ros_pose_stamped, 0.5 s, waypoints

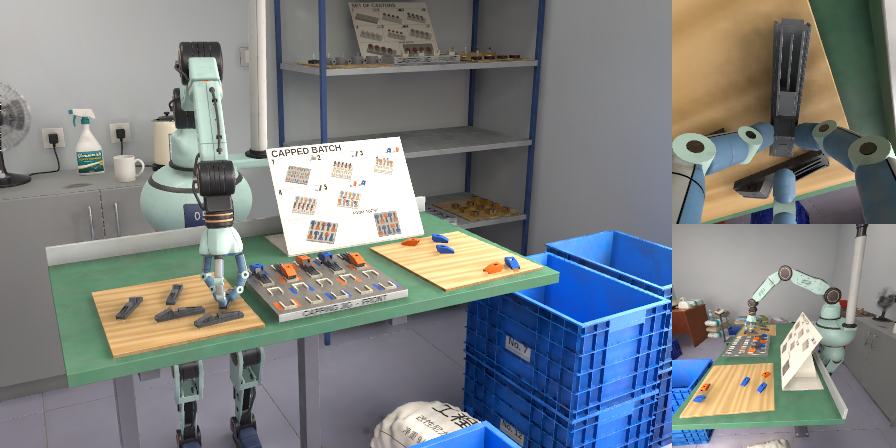R 641 -107 38, 18 -3 -98, 79 60 12, 27, tips 0 -16 146, 13 8 146, -29 17 147. Base. Camera 1967 -436 603, -87 39 -29, 41 91 -1
pose: {position: {x: 0.6409, y: -0.1071, z: 0.0383}, orientation: {x: 0.447, y: 0.890, z: 0.025, w: 0.086}}
gripper: {position: 0.0273}
thumb: {thumb_x: 0.0000, thumb_y: -0.0157, thumb_z: 0.1463}
index: {index_x: 0.0127, index_y: 0.0084, index_z: 0.1463}
middle: {middle_x: -0.0293, middle_y: 0.0172, middle_z: 0.1471}
base: {forward: 0.0000, left: 0.0000, turn_left: 0.000}

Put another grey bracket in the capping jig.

pose: {position: {x: 0.6494, y: -0.0554, z: 0.0830}, orientation: {x: 0.448, y: 0.890, z: 0.028, w: 0.083}}
gripper: {position: 0.0130}
thumb: {thumb_x: 0.0000, thumb_y: -0.0123, thumb_z: 0.1448}
index: {index_x: 0.0079, index_y: 0.0026, index_z: 0.1434}
middle: {middle_x: -0.0294, middle_y: 0.0173, middle_z: 0.1470}
base: {forward: -0.0007, left: 0.0007, turn_left: 0.000}
